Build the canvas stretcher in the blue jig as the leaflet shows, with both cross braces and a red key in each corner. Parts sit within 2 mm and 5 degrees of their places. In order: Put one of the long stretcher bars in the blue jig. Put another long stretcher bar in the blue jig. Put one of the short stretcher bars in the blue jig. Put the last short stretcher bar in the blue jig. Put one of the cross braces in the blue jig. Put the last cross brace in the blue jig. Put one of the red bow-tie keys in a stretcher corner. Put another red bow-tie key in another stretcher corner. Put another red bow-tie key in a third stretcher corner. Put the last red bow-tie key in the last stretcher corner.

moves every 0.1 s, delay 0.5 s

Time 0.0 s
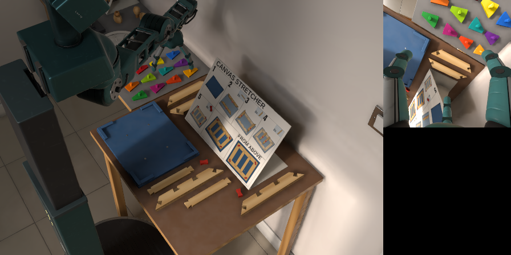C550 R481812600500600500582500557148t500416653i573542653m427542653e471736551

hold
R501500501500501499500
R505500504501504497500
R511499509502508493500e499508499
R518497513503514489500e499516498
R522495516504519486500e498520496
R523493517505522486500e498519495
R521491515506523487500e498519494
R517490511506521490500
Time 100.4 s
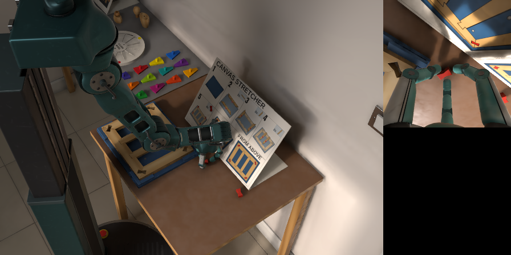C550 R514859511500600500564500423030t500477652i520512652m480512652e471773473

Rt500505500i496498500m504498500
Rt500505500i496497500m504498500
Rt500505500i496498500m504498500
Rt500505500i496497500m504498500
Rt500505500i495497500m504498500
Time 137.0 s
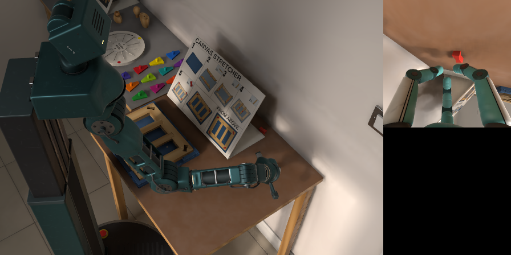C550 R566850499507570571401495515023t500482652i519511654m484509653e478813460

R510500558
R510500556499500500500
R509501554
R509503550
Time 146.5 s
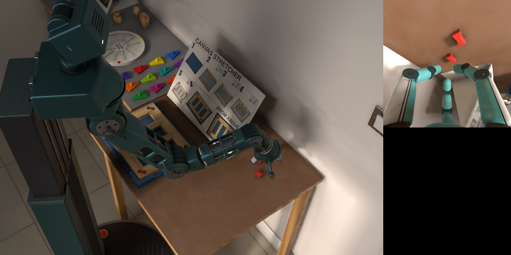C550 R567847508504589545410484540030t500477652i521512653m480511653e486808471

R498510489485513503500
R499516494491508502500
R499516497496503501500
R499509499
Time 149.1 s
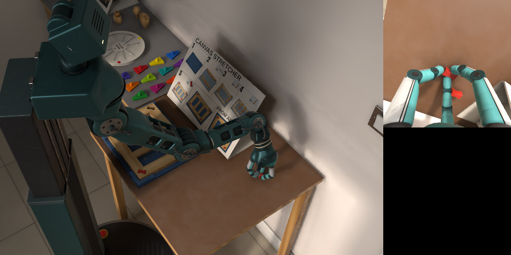C550 R565860496500600500438500578015t500484652i514508653m486508653e494799483

R500496500t500508496
R500492500
R500487500
R500484499
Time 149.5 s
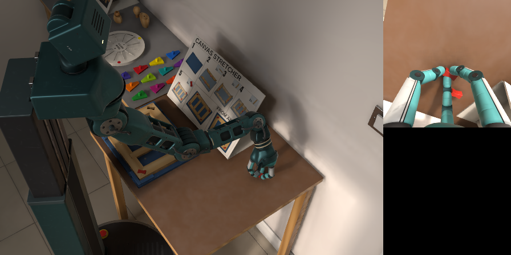C550 R565860496500600500438500578012t500486653i512507653m488507653e494799483

R500478499501501499500
R500474498501504498500
R499478495503512495500
R498485494505520491500
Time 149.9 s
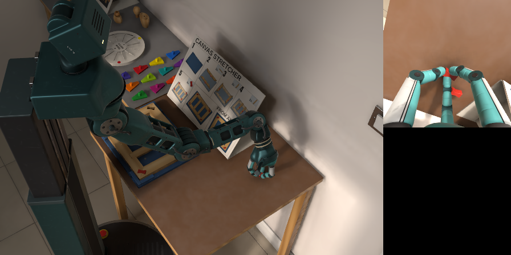C550 R565858496500600500438500578010t500487652i512507652m489506652e494799483

R497494496509524489500
R497499501511524488500
R498502505513523488500
R498502507515523489500
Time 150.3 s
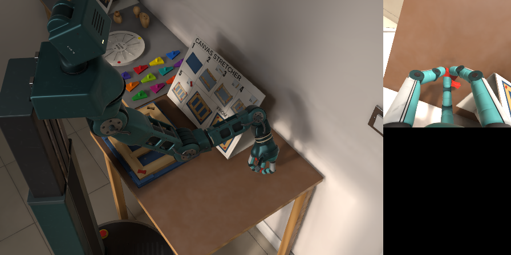C550 R565850496501600501439500580010t500487652i512507652m489506652e493800483

R497502508516523489500
R497502508516522490500
R497502508516522491500
R497500508517522491500
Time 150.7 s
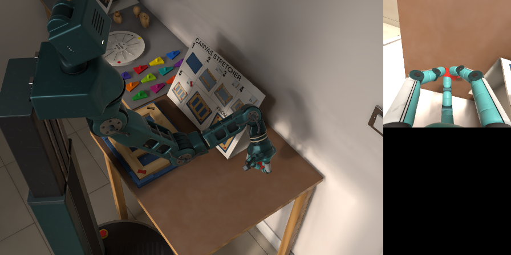C550 R564846495517598509466497594009t500487652i512507652m489506652e489803481

R496500508518522492500
R495499507518521493500
R494499506518521494500
R493498506518521495500
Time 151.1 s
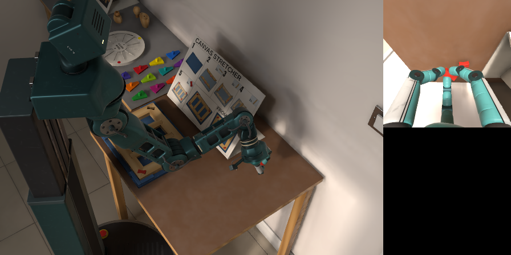C550 R564847498537590521496479598009t500487652i512507652m489506652e483808478

R493498505518522496500
R492498505518521497500
R490499504518521499500
R489498503518521500500
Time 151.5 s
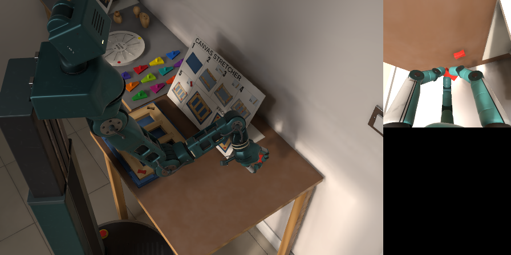C550 R563847502555579527521455587009t500487652i512507652m489506652e477812476

R489498502517521501500
R488499503517520501500
R486499503517520502500
R484500503517520504500
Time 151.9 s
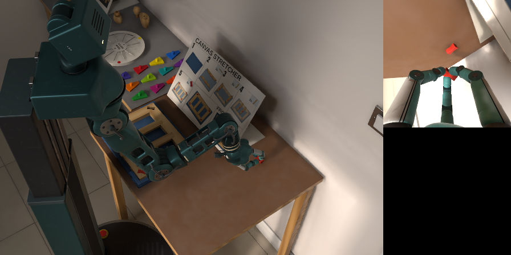C550 R560846504568568527541434563009t500487652i512507652m489506652e471815473

R483500503517520505500
R482501503517521506500
R481501504517521507500
R480502504516520508500
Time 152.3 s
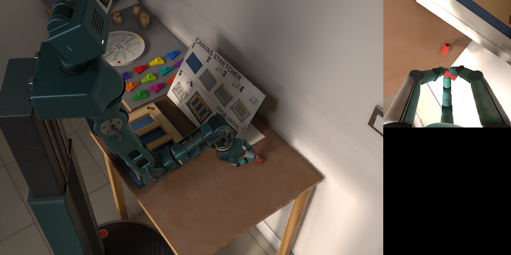C550 R556845505575562522555423531009t500487652i512507652m489506652e466817471

R478502505515520509500
R476502506515521510500
R475502507515521511500
R474503507515521513500
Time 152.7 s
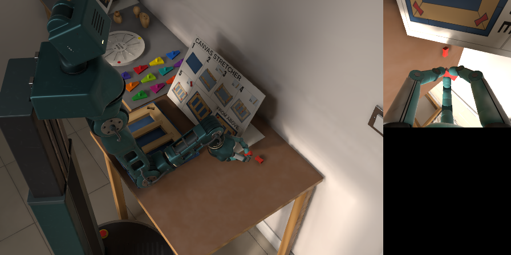C550 R549845506576563514564423495009t500487652i512507652m489506652e461818469

R472503507514521514500
R471502508513521515500
R470502509512522515500
R469502510511522516500
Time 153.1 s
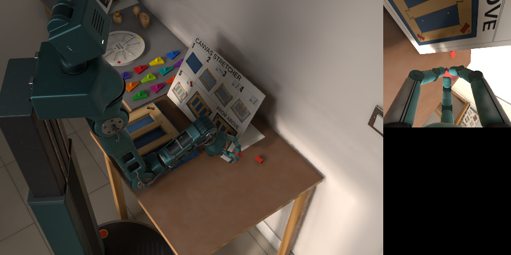C550 R540846508571570507566437460009t500487652i512507652m489506652e457819468

R469502511510522517500
R469501511510522517500
R469501511508523517500
R470500512507523517500
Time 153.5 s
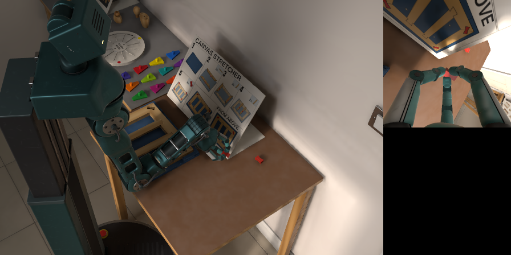C550 R528847511558581502559460430009t500487652i512507652m489506652e453820467

R472500512506524517500
R474500513505524516500
R476500513504525515500
R479501514503524513500
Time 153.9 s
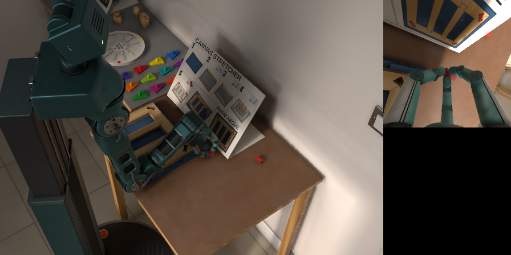C550 R515848515538592500540483410009t500487652i512507652m489506652e451820466

R485506511502519510500
R491511507502512506500
R496509502501506503500
hold
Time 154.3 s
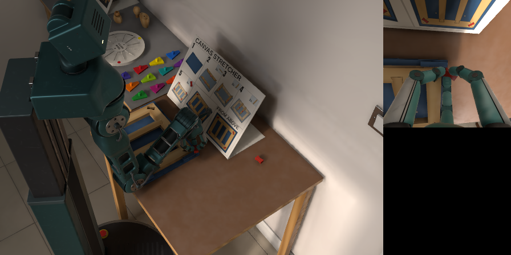C550 R502848520515599499510497401009t500487652i512507652m489506652e450820466

R500501500
hold
hold
R500501500
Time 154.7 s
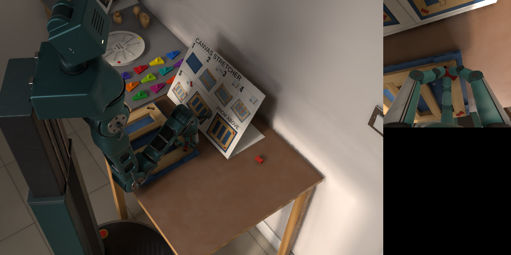C550 R495850525501600500484500401009t500487652i512507652m489506652e449820466

R500502501
R500503501
R500503501
R500502500
R500501499
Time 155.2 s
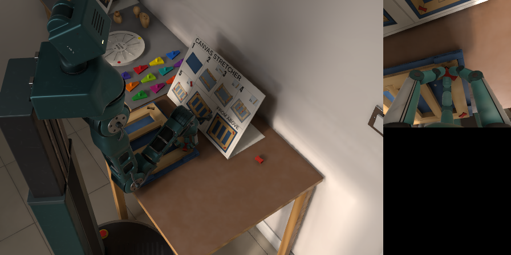C550 R495852525500600500482500402009t500487652i512507652m489506652e448820466

R500501499
hold
R500502500
hold
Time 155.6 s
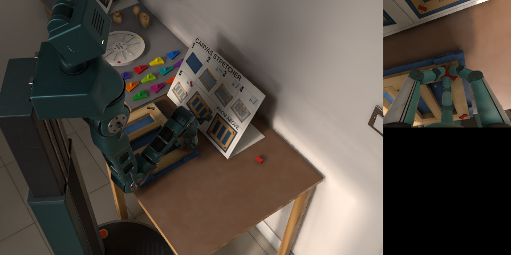C550 R495853525500600500482500402009t500487652i512507652m489506652e448820466

hold
Rt500505498i491495496m509495496
Rt500502500i497498499m503498499
Rt500499500i501500500m499500500
Ri501501500m499501500
